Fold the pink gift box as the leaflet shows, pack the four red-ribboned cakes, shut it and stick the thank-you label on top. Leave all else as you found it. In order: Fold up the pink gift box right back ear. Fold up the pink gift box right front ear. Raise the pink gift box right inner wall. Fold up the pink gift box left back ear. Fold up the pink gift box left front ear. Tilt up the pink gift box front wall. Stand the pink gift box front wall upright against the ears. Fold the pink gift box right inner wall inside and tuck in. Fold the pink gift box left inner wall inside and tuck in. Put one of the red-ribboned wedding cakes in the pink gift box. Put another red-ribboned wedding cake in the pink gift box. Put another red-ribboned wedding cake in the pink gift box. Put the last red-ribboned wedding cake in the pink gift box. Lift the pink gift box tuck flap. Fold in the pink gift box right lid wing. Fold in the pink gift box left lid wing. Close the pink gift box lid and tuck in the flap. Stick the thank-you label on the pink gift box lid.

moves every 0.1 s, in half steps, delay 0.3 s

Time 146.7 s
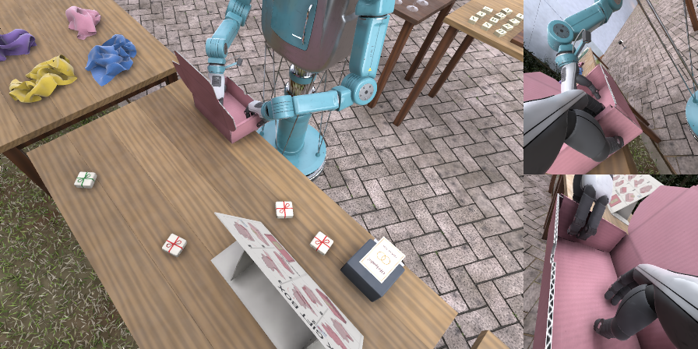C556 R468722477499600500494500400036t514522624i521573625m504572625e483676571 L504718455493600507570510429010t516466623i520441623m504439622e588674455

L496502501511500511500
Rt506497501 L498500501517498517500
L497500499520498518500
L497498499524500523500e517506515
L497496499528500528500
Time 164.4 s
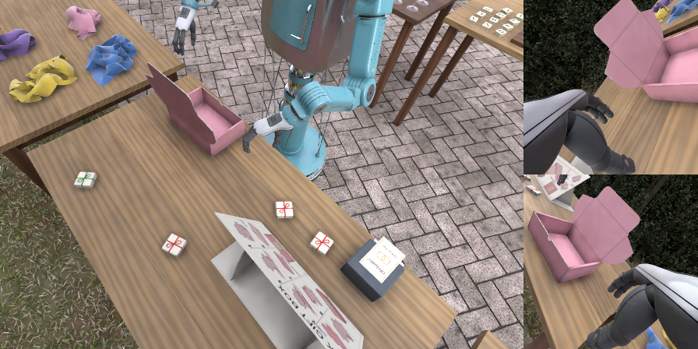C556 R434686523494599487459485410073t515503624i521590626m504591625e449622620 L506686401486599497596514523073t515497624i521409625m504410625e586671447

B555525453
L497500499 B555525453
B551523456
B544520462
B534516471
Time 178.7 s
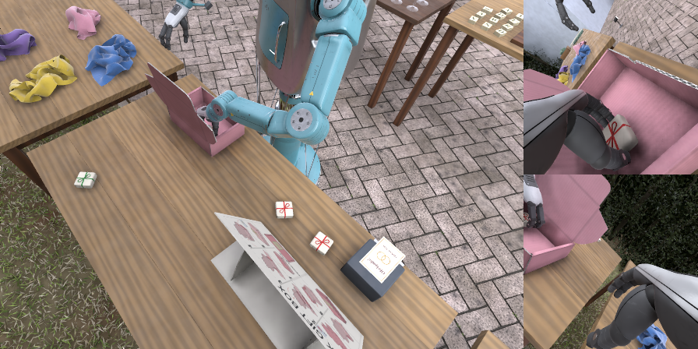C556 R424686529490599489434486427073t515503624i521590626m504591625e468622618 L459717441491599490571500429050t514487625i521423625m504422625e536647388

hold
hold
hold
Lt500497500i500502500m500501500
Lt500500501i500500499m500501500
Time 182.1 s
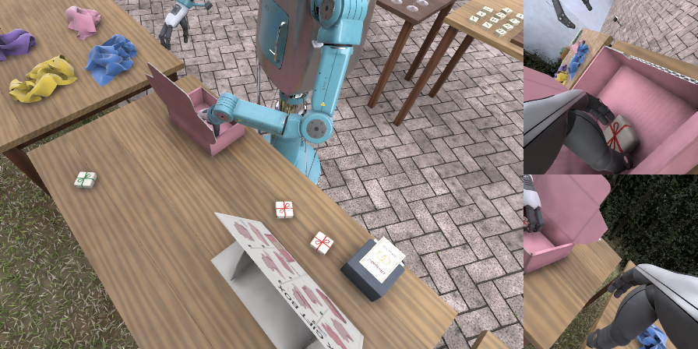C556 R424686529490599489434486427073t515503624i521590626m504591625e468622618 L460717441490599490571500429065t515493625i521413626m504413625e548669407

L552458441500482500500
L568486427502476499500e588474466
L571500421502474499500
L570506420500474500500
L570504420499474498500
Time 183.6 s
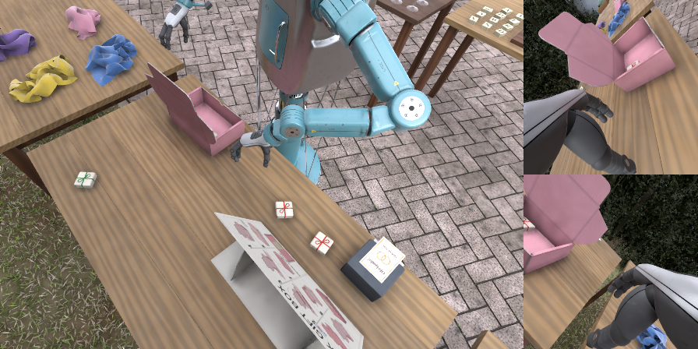C556 R424686529490599489434486427073t515503624i521590626m504591625e468622618 L502697394496599487596500473077t515499625i521408626m504407625e597635391

L572504419497476499500e535522553
L568504425499476498500e523536553
L544504453e509530535
L517502483499494498500
hold
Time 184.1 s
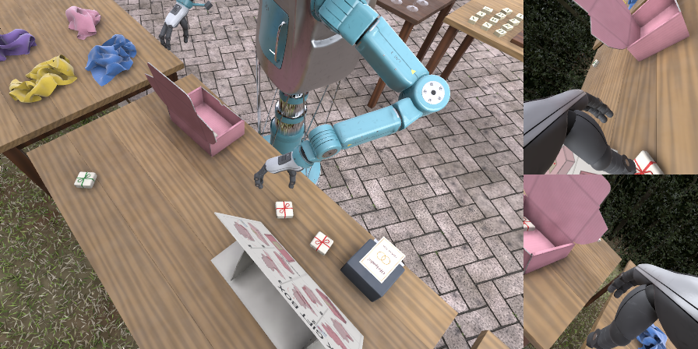C556 R424686529490599489434486427073t515503624i521590626m504591625e468622618 L521698372499599486600500496077t515499625i521408626m504407625e610635403

hold
L498500501
L500516500
L501544497
L502566495
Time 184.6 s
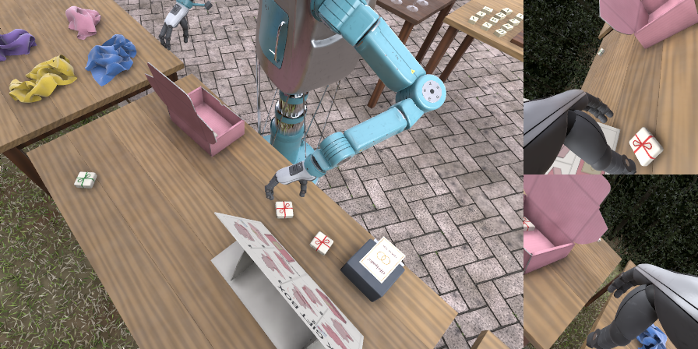C556 R424686529490599489434486427073t515503624i521590626m504591625e468622618 L527699366501599486600500502077t515499625i521408626m504407625e611638407

L502570495
L503562497
L502550499
L500540500
L500536500
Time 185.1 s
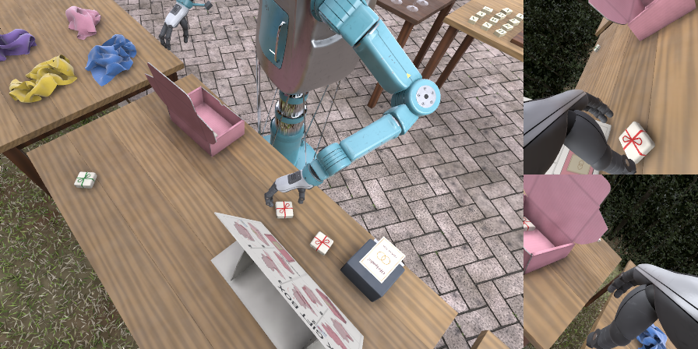C556 R424686529490599489434486427073t515503624i521590626m504591625e468622618 L527710366501599486600499502077t515499625i521408626m504407625e608642407

L500528500
L500514500
hold
hold
Lt500496500i500503500m500505500
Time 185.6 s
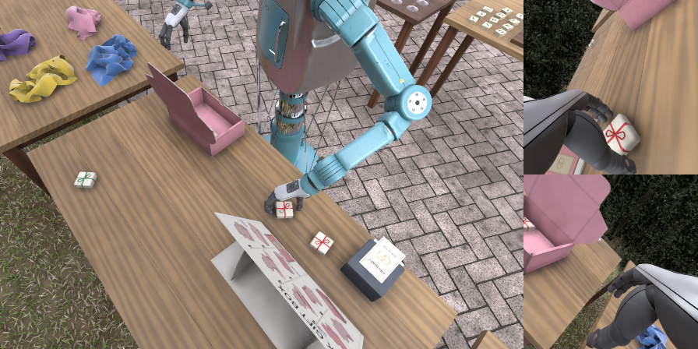C556 R424686529490599489434486427073t515503624i521590626m504591625e468622618 L527721365501599486600499502077t515499625i521408626m504407625e605646408

hold
Li500503500m500505500
Lt500497500i500503500m500505500
Lt500497500i500503500m500505500
Lt500497500i500504500m500505500
Lt500497500m500505500
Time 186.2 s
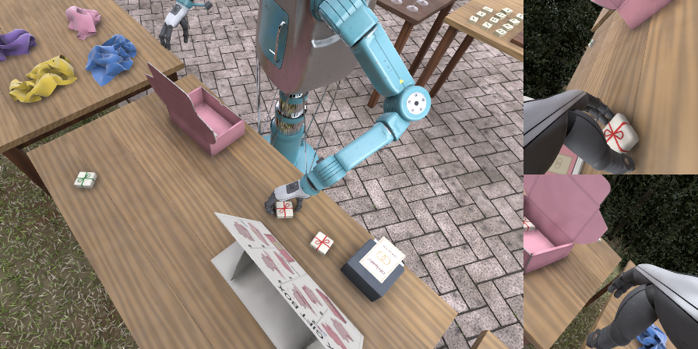C556 R424686529490599489434486427073t515503624i521590626m504591625e468622618 L527721365501599486600499502069t515495625i521411626m504413625e605647408

Lt500497500i500504500m500505500
Lt500496500i500504500m500505500
Li500504500m500505500
Lt500496500i500504500m500505500
Lt500501500i500505500m500501500
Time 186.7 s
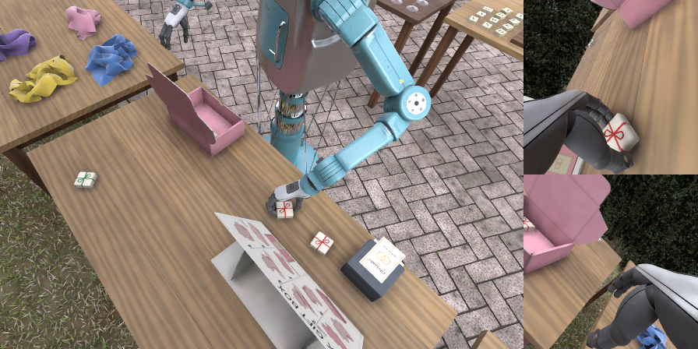C556 R424686529490599489434486427073t515503624i521590626m504591625e468622618 L527721365501599486600499502058t515491625i521416626m504421626e605646408

Li500505500
Li500505500
Li500506500
Lt500497500i500502500m500502500
Lt500492499i500503499m500503499
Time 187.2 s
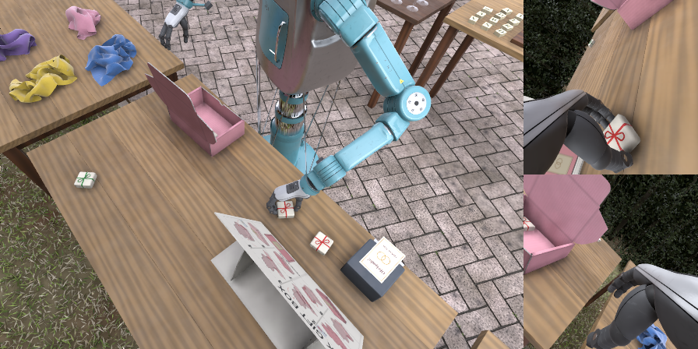C556 R424686529490599489434486427073t515503624i521590626m504591625e468622618 L527721365501599486600499502053t515491625i521423626m504423626e605646408

Lt500491499
Lt500491499i500505499m500503499
Lt500493500m500504499
hold
hold
L500466500
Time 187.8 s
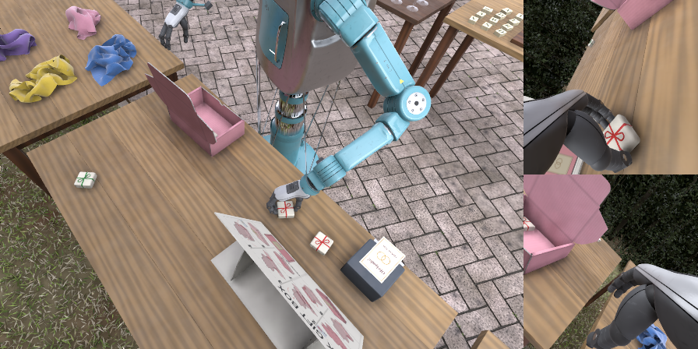C556 R424686529490599489434486427073t515503624i521590626m504591625e468622618 L527721365501599486600499502050t515489624i521424625m504425625e605646408

L500434500
L501418502
L499418503
L494418507501502502500
L483426517501504502500
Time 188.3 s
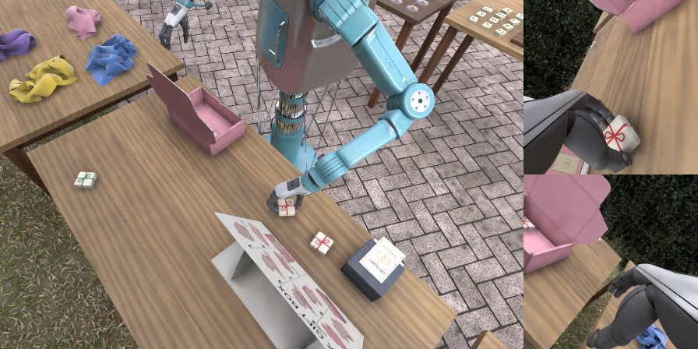C556 R424686529490599489434486427073t515503624i521590626m504591625e468622618 L527715365501599486600500502049t515490624i521425625m504426625e607644407

L462452540500510500500
L441476563500516500500
L431492576500520500500
L428498579500520500500
L428500579502520499500
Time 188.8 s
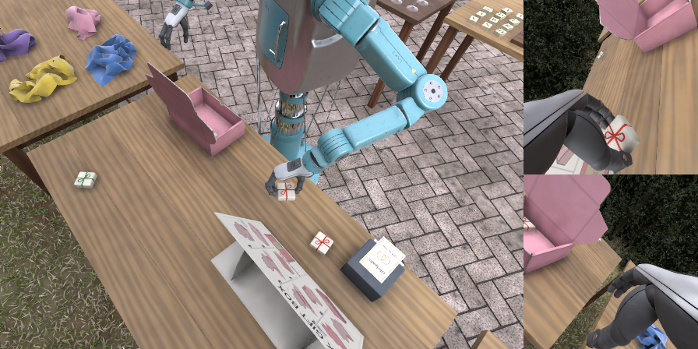C556 R424686529490599489434486427073t515503624i521590626m504591625e468622618 L524696370500599486600500499049t515490624i521425625m504426625e610637406

L428500579502520499500t501492500
L428500579501520502500
L428500579501520502500
L428498579501520502500
L429500579500522500500e420552492
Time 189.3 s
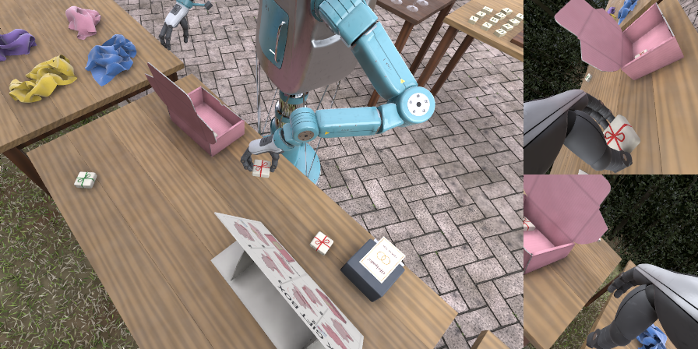C556 R424686529490599489434486427073t515503624i521590626m504591625e468622618 L505695390498599486598499481049t515490624i521425625m504426625e600640397

L429500579502522499500e417562506
L428500579503520501500
L428498579501520502500
L428498579501520502500
L428498579501520502500
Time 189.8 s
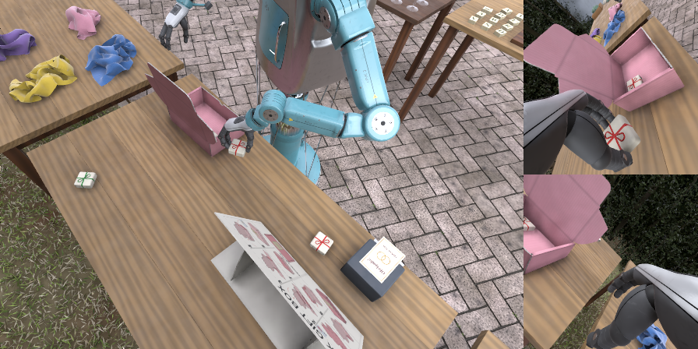C556 R424687529490599489434486427073t515503624i521590626m504591625e468622618 L487695410496599487593499464049t516489625i521425625m504426625e581652393

L428500579500520500500
L428500579500520500500
L429500579502520499500
L429500579503520501500
L429500579501520502500
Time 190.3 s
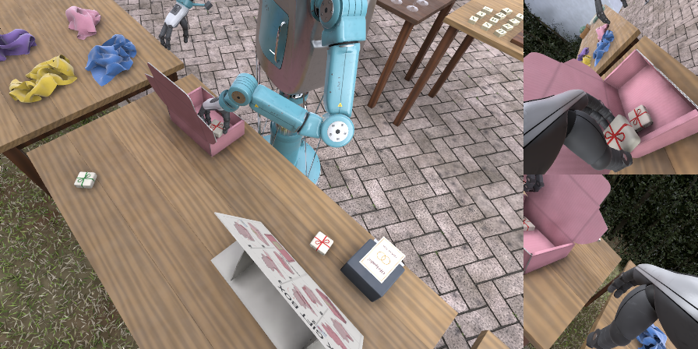C556 R424686529490599489434486427073t515503624i521590626m504591625e468622618 L468695430493599488585499448049t516489625i521425625m504426625e556664400

L429504579501520502500
L434512573500520500500
L455536550
L480560525501504502500
L497576508e516518524
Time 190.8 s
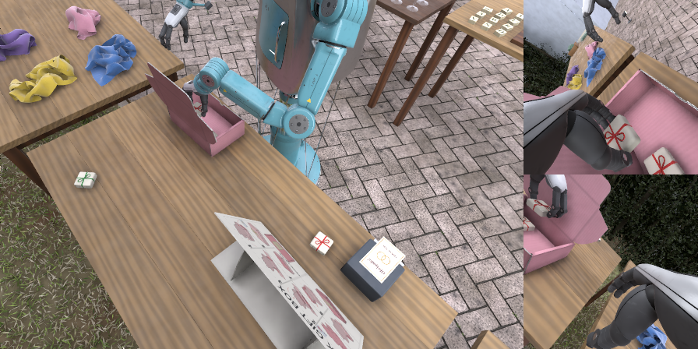C556 R424686529490599489434486427073t515503624i521590626m504591625e468622618 L449696451491599489574500433049t516489625i521425625m504426625e532667411

L500576500e519516521
L500564500e512512515
L500552500e508508510
L502542499
L501532497
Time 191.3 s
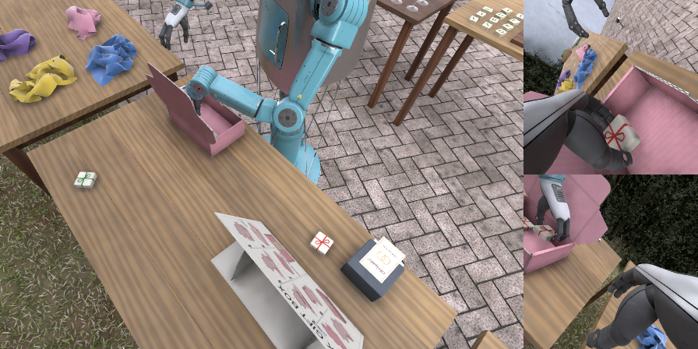C556 R424686529490599489434486427073t515503624i521590626m504591625e468622618 L443710458491599490571500429049t516489625i521425625m504426625e529669419

L500518500
L500506500
hold
hold
hold
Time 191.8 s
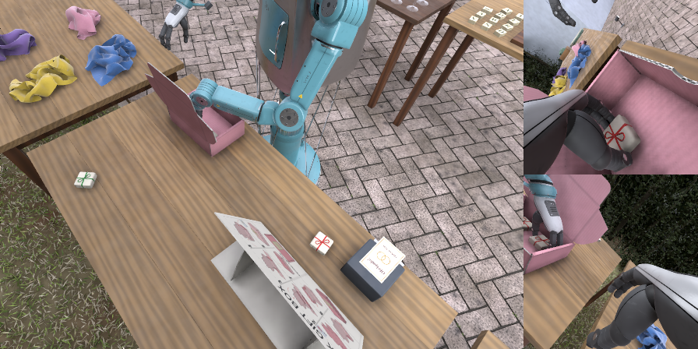C556 R424686529490599489434486427073t515503624i521590626m504591625e468622618 L443720458490599490571500429049t516489625i521425625m504426625e530671421

Lt500494500i500504500m500502500
Lt500498500i500501500m500501500
Lt500501500i500499500m500499500
Lt500501500i500499500m500499500
Lt500502500i500498500m500498500
Lt500502500i500498500m500498500
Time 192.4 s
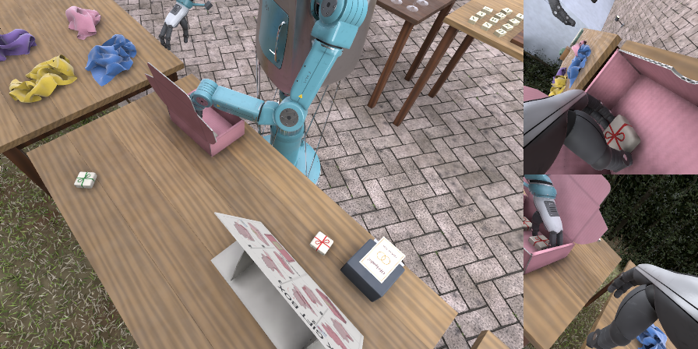C556 R424686529490599489434486427073t515503624i521590626m504591625e468622618 L443720458490599490571500429051t516490625i521424626m504425625e530671421

Lt500505500i500493500m500493500
Li500491500m500491500
Lt500501500
Lt500498500m500496500
hold
hold
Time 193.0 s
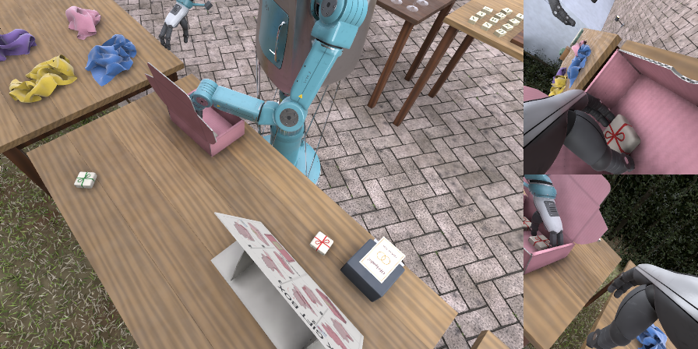C556 R424686529490599489434486427073t515503624i521590626m504591625e468622618 L443720458490599490571500429065t515495625i521416626m504416625e530671421

L500456500
L500410500
L501386497
L509396490t500503500i500496500m500496500
L531428464499488498500t500506500i500494500m500493500
L555464438499474498500
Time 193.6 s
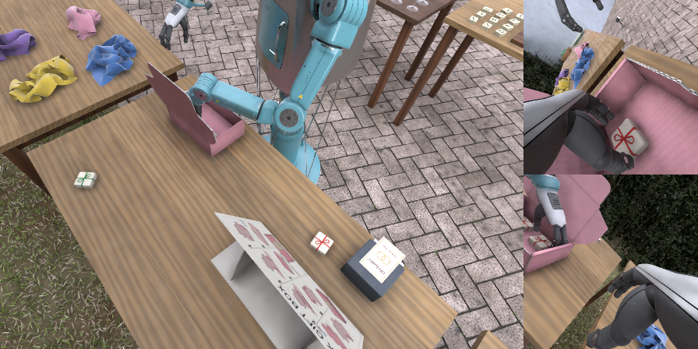C556 R424686529490599489434486427073t515503624i521590626m504591625e468622618 L443712458490599490571500429065t516493625i521414626m504414625e529670419

L571488423502466499500
L574498420500466500500
L576502419500468500500e597500467
L575504417499468498500e598492471
L575504417499466498500
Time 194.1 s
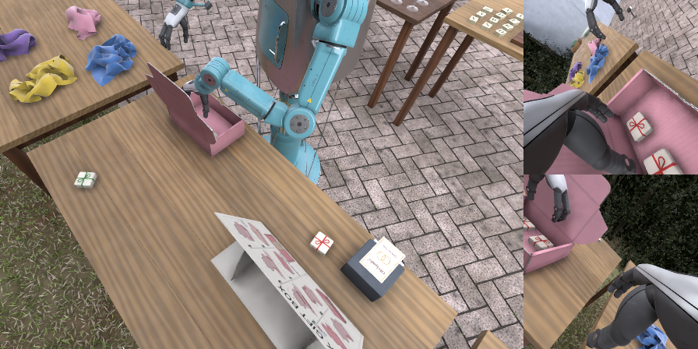C556 R424686529490599489434486426073t515503624i521590626m504591625e468622618 L453695447492599489581500441076t516499625i521408626m504407625e538668410

L574502418500466500500
L575504417500466500500
L575504417499468498500
L575504417499468498500
L574502418498466501500e590458495
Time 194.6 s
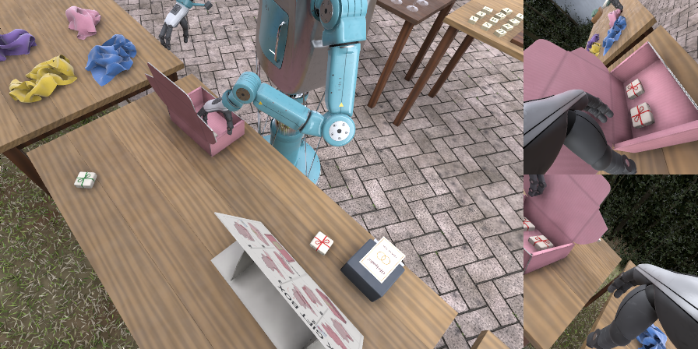C556 R424686529490599489434486427073t515503624i521590626m504591625e468622618 L472696426495599487594500467077t515499625i521408626m504407625e564665402

L574502418498466501500e586458506
L575504417499468498500e580460514
L575504417499468498500e574462521
L575504417499466498500
L575502417499466498500
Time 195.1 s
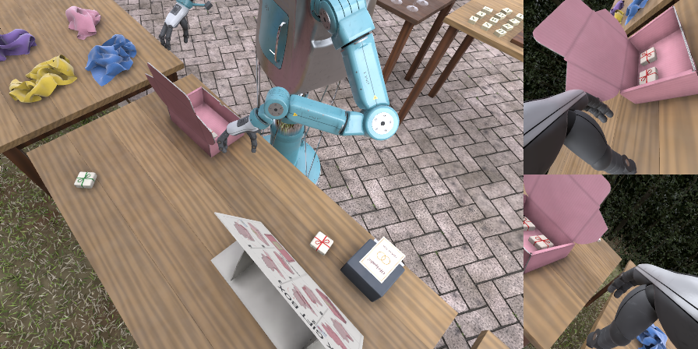C556 R424687529490599489434486427073t515503624i521590626m504591625e468622618 L492697404499599487600501496077t515499625i521408626m504407625e588654399

L575502417499466498500
L577504417497466499500
L575504417498466501500
L575502417498466501500
L575502417499468498500
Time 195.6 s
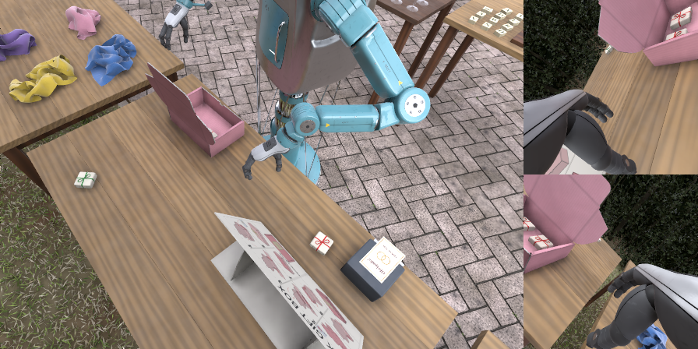C556 R424686529490599489434486427073t515503624i521590626m504591625e468622618 L512697383504599488597500526077t515499625i521408626m504407625e605645406

L575504417499468498500
L575504417499466498500
L575502417500466500500
L575502417500466500500
L575502417497466499500
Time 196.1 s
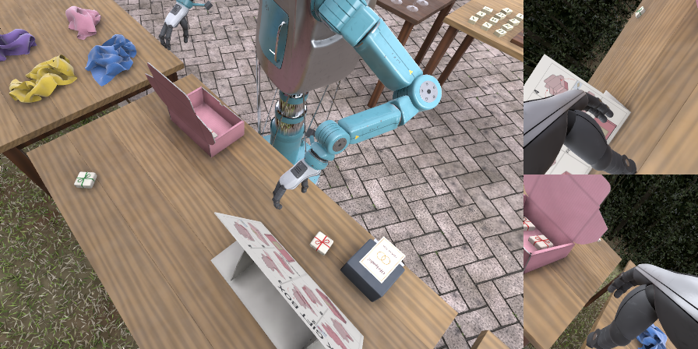C556 R424686529490599489434486427073t515503624i521590626m504591625e468622618 L532698362507599489585500553077t515499625i521408626m504407625e612642413

L569502424497470499500
L543502451499480498500
L516500481
hold
hold
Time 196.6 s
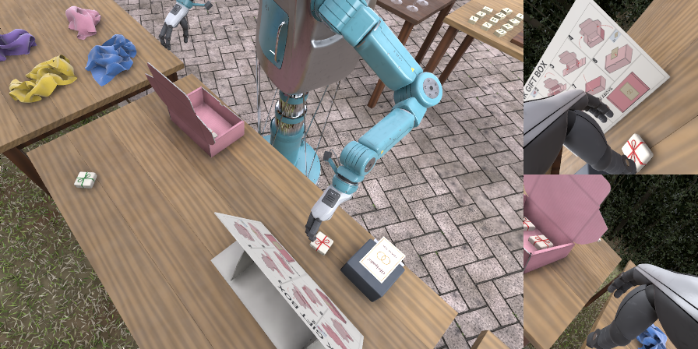C556 R424686529490599489434486427073t515503624i521590626m504591625e468622618 L551699341510599491566500575077t515499625i521408626m504407625e613642414

hold
L504530499
L507560495
L507574495
L505568496
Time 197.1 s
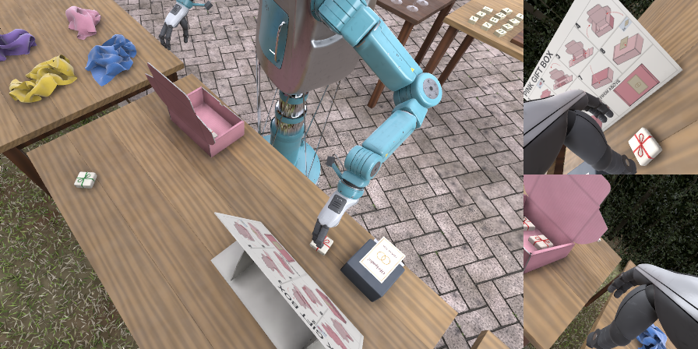C556 R424686529490599489434486427073t515503624i521590626m504591625e468622618 L553699338511599492563499578077t515499625i521408626m504407625e612642413

L504556499
L502544499
L500538500
L500534500
L501522502
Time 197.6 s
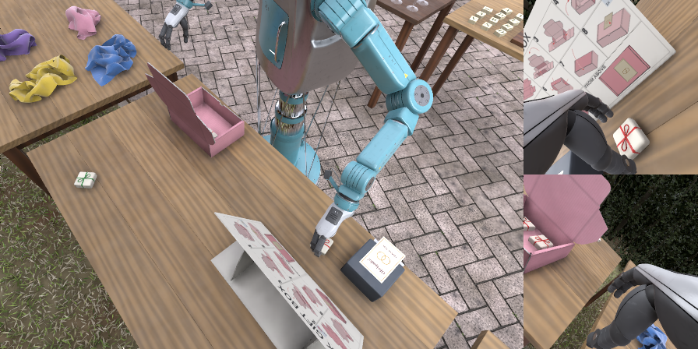C556 R424686529490599489434486427073t515503624i521590626m504591625e468622618 L555714337511599492563499578077t515499625i521408626m504407625e609648414

hold
L500500500
Lt500499500i500501500m500503500
Lt500497500i500504500m500505500
Lt500496500
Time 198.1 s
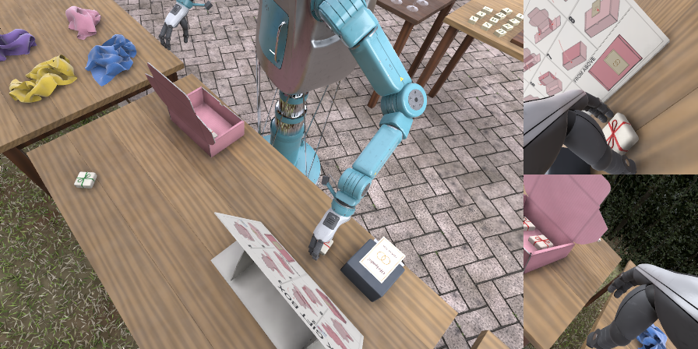C556 R424686529490599489434486427073t515503624i521590626m504591625e468622618 L555721337511599492563500578077t515499625i521408626m504407625e607650414

Li500504500m500505500
Lt499496500i500504500m500505500
Li500504500m500505500
Lt500497500i500504500m500505500
Lt500497500i500504500m500505500
Lt500497500i500504500m500505500
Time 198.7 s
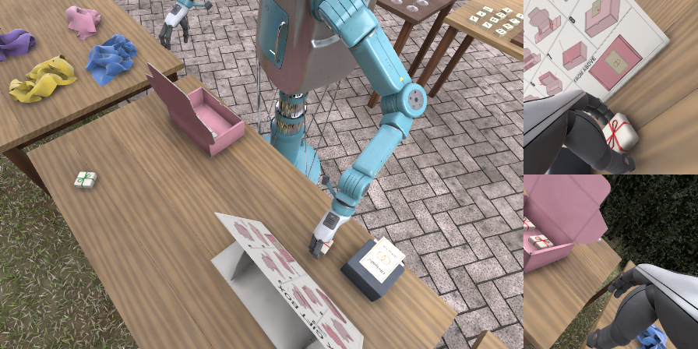C556 R424686529490599489434486427073t515503624i521590626m504591625e468622618 L555721337511599492563500578067t515495625i521413626m504414625e606650414

Lt500496500i500505500m500505500
Li500505500m500505500
Lt500496500i500505500m500505500
Lt500501500i500506500m500500499
Lt500499500i500501500m500501500
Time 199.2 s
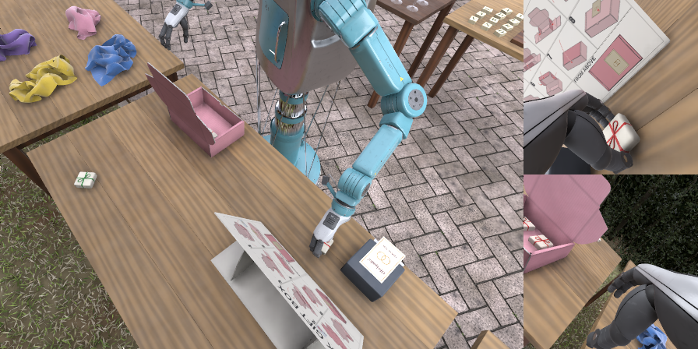C556 R424686529490599489434486427073t515503624i521590626m504591625e468622618 L555721337511599492563500578055t515491625i521420626m504422625e606650414

Lt500495499i500502499m500502499
Lt500491499i500503499m500503499
hold
Li500505500m500504500
hold
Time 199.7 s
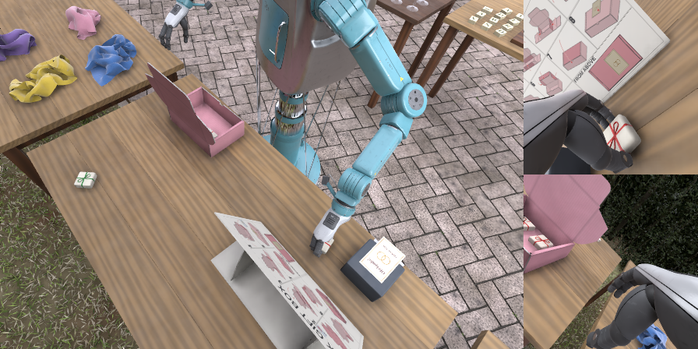C556 R424686529490599489434486427073t515503624i521590626m504591625e468622618 L555721337511599492563499578051t515490625i521424626m504424625e606650414

hold
hold
L500466500
L500432500
L500412500
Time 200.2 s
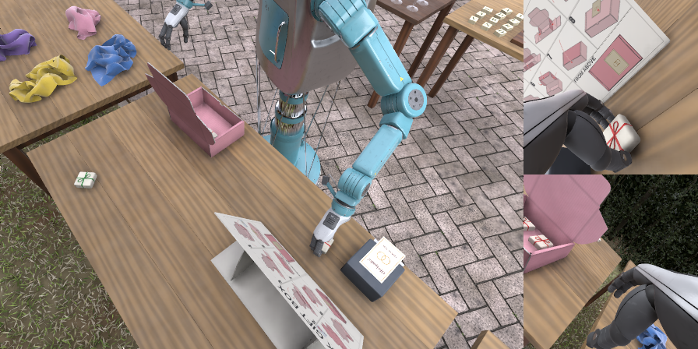C556 R424686529490599489434486427073t515503624i521590626m504591625e468622618 L555721337511599492563500578049t515489624i521425626m504425626e606650414

L499414503500502500500
L493418509500504500500
L483428522500508500500
L465454548500520500500e513490512
L448478571500532500500e506508521
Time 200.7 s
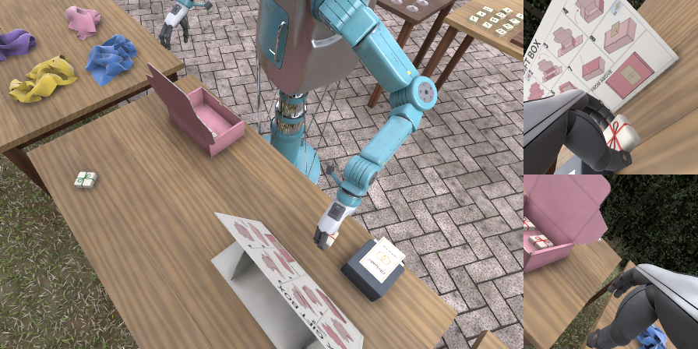C556 R424686529490599489434486427073t515503624i521590626m504591625e468622618 L555706337511599491563500577049t515489624i521425626m504425626e611644414

L440494583501536502500
L435500587501538502500
L436502589502538499500
L436500589502538499500
L436500589500538500500
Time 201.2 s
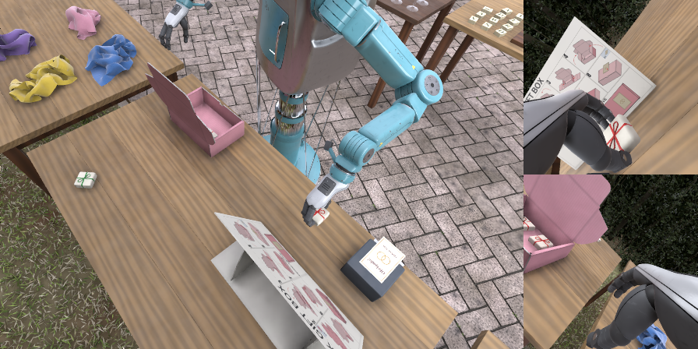C556 R424686529490599489434486427073t515503624i521590626m504591625e468622618 L545695351509599489577500563049t515489624i521425626m504425626e614642417

L434500590501538502500
L436500589503538501500
L436500589502538499500
L436500589500538500500
L436500589501538502500
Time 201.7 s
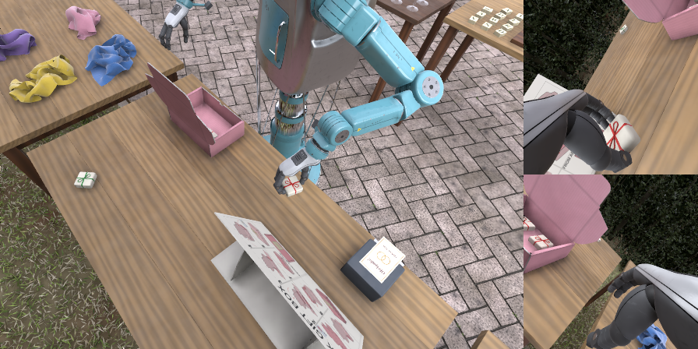C556 R424686529490599489434486427073t515503624i521590626m504591625e468622618 L528695374505599486594500534049t515489624i521425626m504425626e614642416

L436500589503538501500
L436500589502538499500
L435500587500538500500
L436500589501538502500t501493500
L436498589503538501500
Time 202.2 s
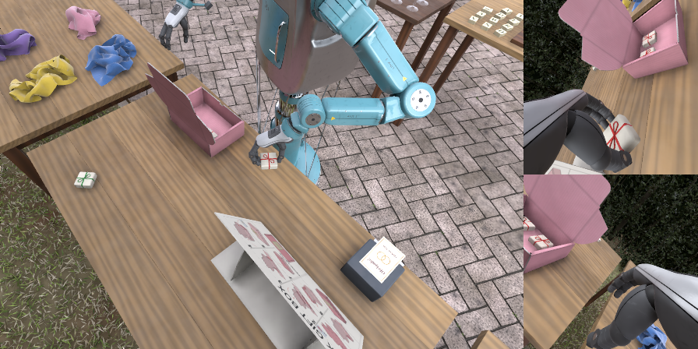C556 R424686529490599489434486427073t515503624i521590626m504591625e468622618 L511695397500599486600500500049t515489624i521425626m504425626e607645408

L436498589502538499500
L435500587502538499500e407556497
L434500590503538501500e404558513
L434500590503538501500e401554521
L436500589501538502500
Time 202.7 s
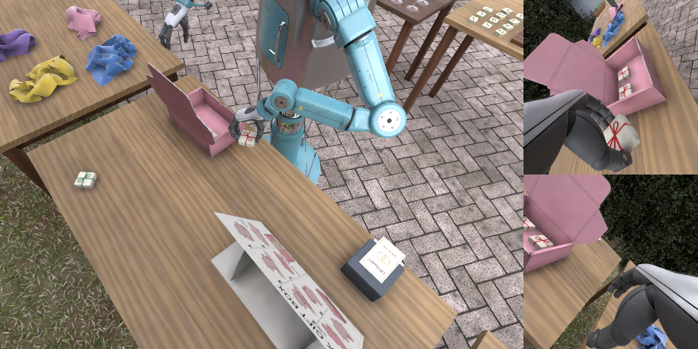C556 R424686529490599489434486427073t515503624i521590626m504591625e468622618 L494695420496599486594499467049t516489624i521425626m504425626e587653398

L437502586500540500500
L441510581502538499500
L458532559503526501500
L478558532
L492574512501502502500
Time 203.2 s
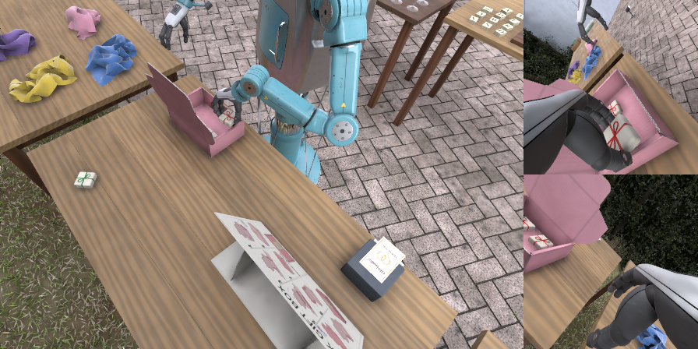C556 R424686529490599489434486427073t515503624i521590626m504591625e468622618 L477695443492599488578499437049t516489624i521425626m504425626e561666403

L499576503500500500500
L500566500
L500554500
L500544500
L502534499
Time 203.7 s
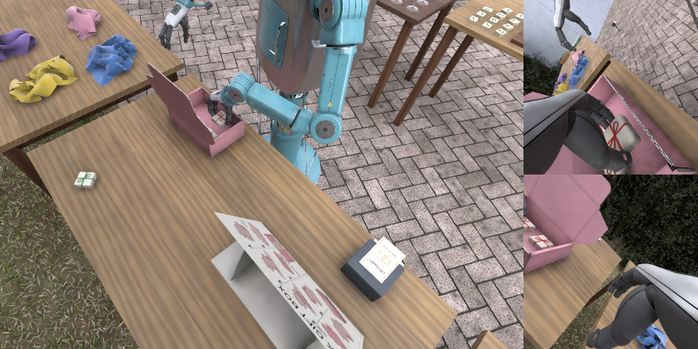C556 R424686529490599489434486427073t515503624i521590626m504591625e468622618 L471710451490599490569500428049t516489624i521425626m504425626e555670409

L502520499
hold
hold
hold
L500500500t500496500i500502500m500502500
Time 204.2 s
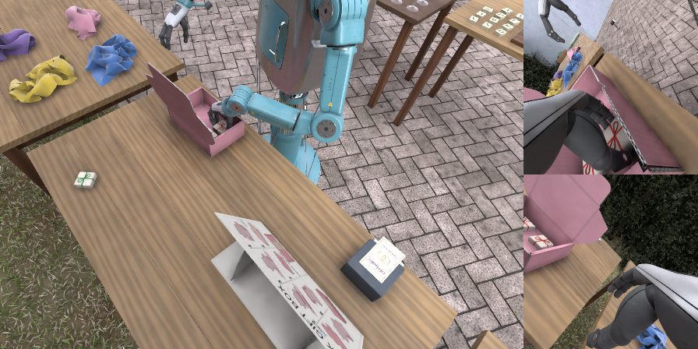C556 R424686529490599489434486427073t515503624i521590626m504591625e468622618 L471720451490599490570500428049t516489624i521425626m504425626e557671411

Lt499500500i500501500m500501500
Lt500501500i500499500m500499500
Lt500501500i500498500m500498500
Lt500502500i500497500m500497500
Lt500503500i500497500m500497500
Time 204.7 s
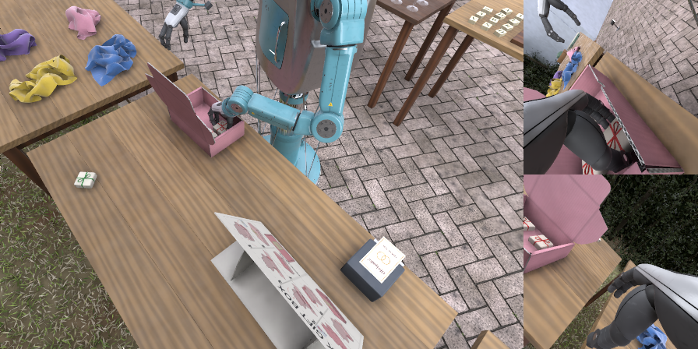C556 R424686529490599489434486427073t515503624i521590626m504591625e468622618 L471720451490599490570500428051t515490624i521424626m504425626e557671411

Lt500506500i500490500m500490500
Lt500503500i500492500
Lt500499500m500494499
hold
hold
hold
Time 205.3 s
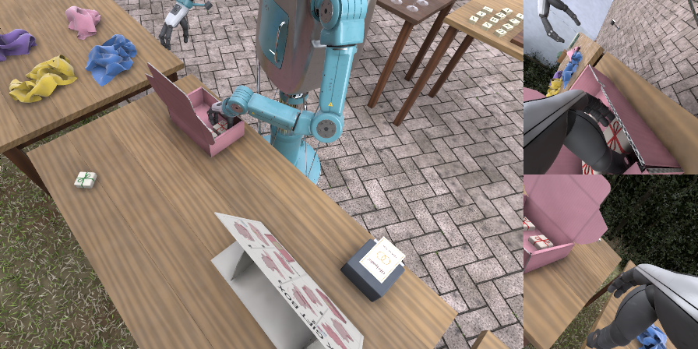C556 R424686529490599489434486427073t515503624i521590626m504591625e468622618 L471720451490599490570500428066t515496624i521415626m504415626e557671411

L500462500
L500426500e492494490
L500406500
L500408500
L498408501
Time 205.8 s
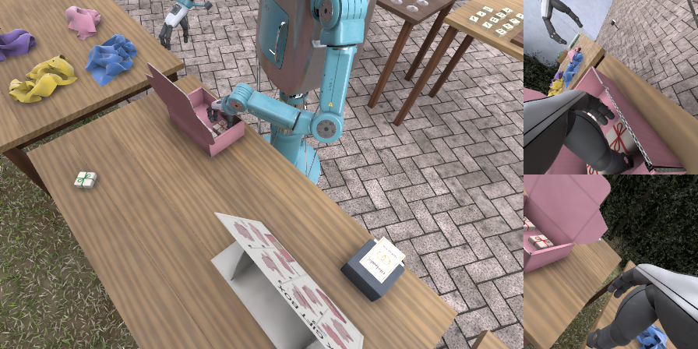C556 R424686529490599489434486427073t515503624i521590626m504591625e468622618 L471715451490599490570500428065t515493624i521414626m504413625e557671410

L498408501
L500408500
L500414500
L500446500
L500480500
